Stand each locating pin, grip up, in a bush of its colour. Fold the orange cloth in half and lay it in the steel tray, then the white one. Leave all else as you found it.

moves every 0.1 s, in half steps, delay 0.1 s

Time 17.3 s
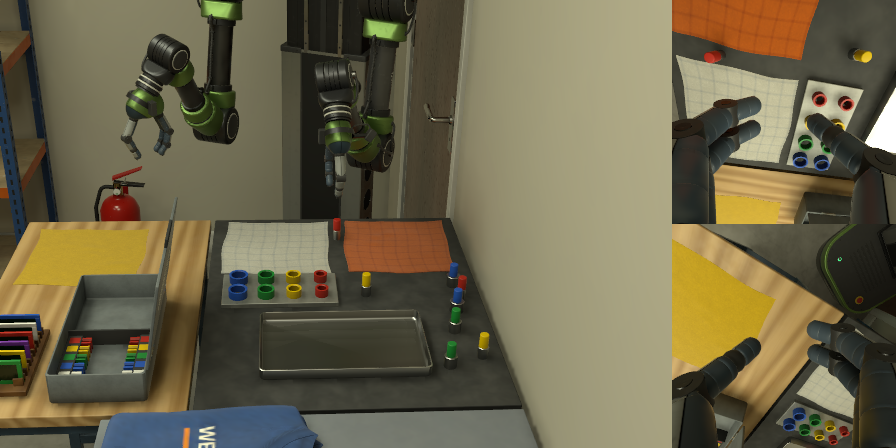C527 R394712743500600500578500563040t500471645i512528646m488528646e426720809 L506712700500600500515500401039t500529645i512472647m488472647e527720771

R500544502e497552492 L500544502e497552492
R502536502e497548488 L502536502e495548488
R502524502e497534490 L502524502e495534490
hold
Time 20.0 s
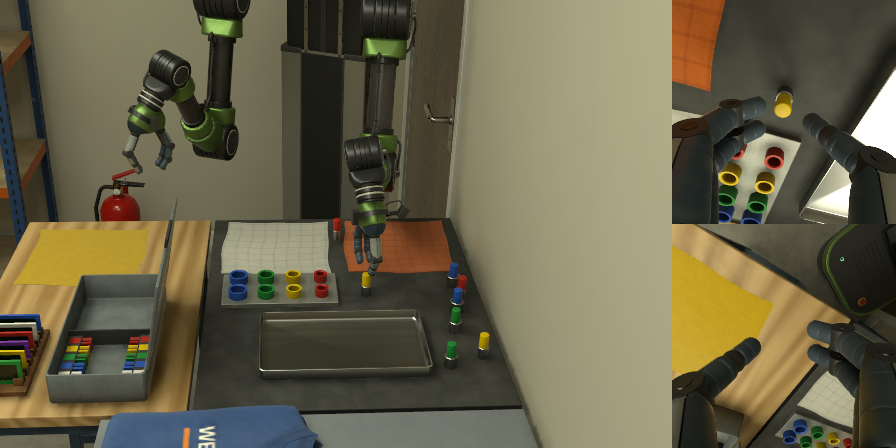C527 R394719743500600500578500563040t500471645i512528646m488528646e425728808 L524740669499600505527505404031t500525645i512476647m488476647e530725757

hold
L502516502t500497500i500503500m500503500
L502532502t500497499i500503499m500503499
L502542502t500497500i500503500m500503500
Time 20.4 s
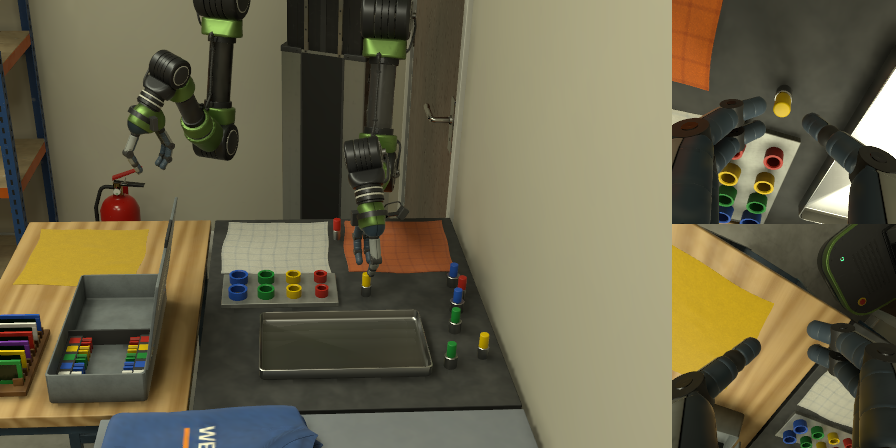C527 R394719743500600500578500563040t500471645i512528646m488528646e425728808 L524741668499600505527505404029t500524645i512477647m488477647e530725757

L502540500498498500500
L500528500t500495499i500504499m500504499
L500516502t500496500i500505500m500505500
Lt500496500
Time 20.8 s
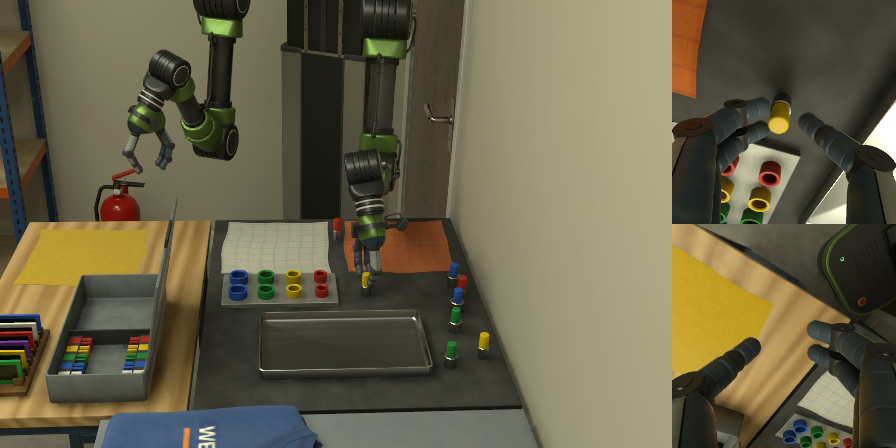C527 R394719743500600500578500563040t500471645i512528646m488528646e425728808 L524748668499600505528505404022t500520645i512481646m488481646e530726760

Lt500497501i500504501m500504501
Lt500496500i500504500m500504500
Lt500496500i500505500m500505500
Lt500495500i500505500m500506500
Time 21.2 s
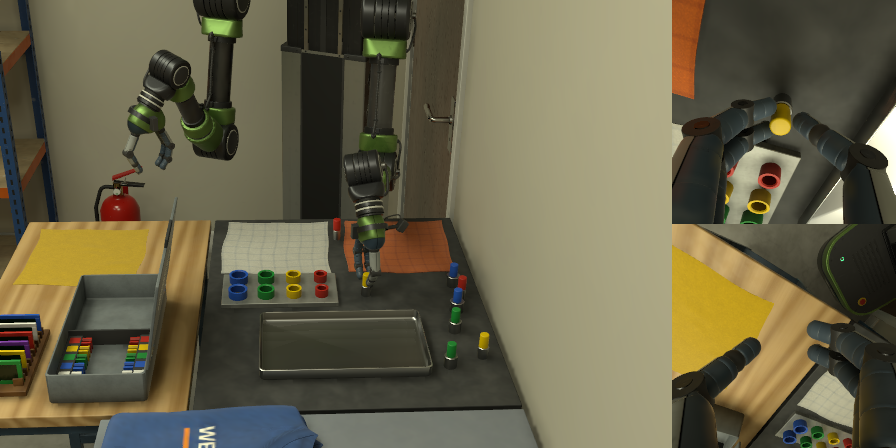C527 R394719743500600500578500563040t500471645i512528646m488528646e425728808 L524748668499600505528505404012t500515645i512486647m488486647e530727761

Lt500498500i500505500m500502500
Lt500498499i500502499m500502499
Lt500493497i500506497m500506497
Lt500487494i500509495m500510495
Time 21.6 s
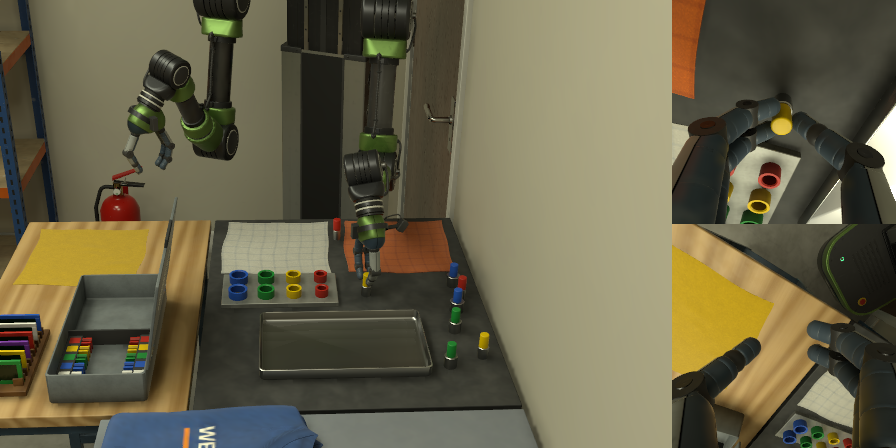C527 R394719743500600500578500563040t500471645i512528646m488528646e425728808 L524748668499600505528505404009t500514645i512488647m488487647e530727761

Lt500490496i500507497m500508497
L500486502m500508497
L498464502
L484442498
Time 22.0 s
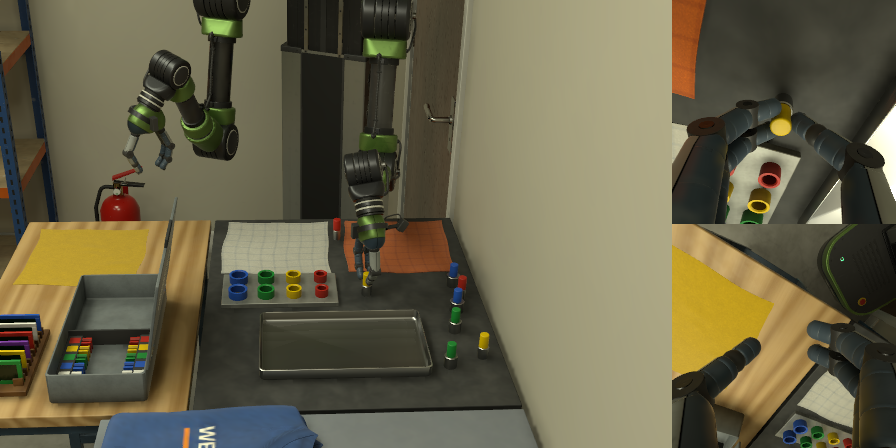C527 R394719743500600500578500563040t500471645i512528646m488528646e425728808 L524746668499600505528505404007t500513645i512489646m488488646e530726760

L459430494
L431436491t500490496i500507497m500509497
L404458488500498500500t500489495i500508497m500510496
L390478486t500487495i500510497m500511496
